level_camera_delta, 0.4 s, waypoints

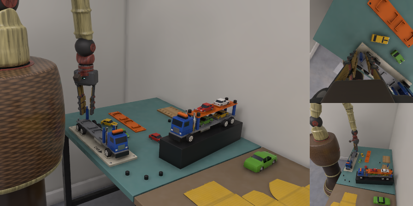R -276 489 1278, 1 100 0, 98 -1 -21, 28. Base. Camera 573, 1 33 94, 100 -4 0

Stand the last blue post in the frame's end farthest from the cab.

R507451502500500500500 B500500500
